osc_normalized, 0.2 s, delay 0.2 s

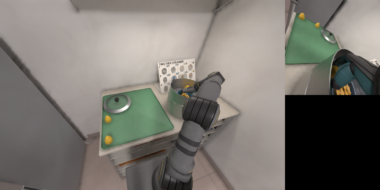R 402 -268 172, 0 0 -100, 74 67 0, 35, tips 13 15 104, 17 63 106, 3 62 105. Base. Camera 21 135 618, 73 -21 -65, -27 -96 0

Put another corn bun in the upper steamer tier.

[-0.002, -0.001, -0.019, 0.000, 0.000, 0.000, 0.17, -0.002, -0.025, 0.002, 0.001, 0.026, 0.003, 0.000, 0.006, 0.001, 0.000, 0.000, 0.000]
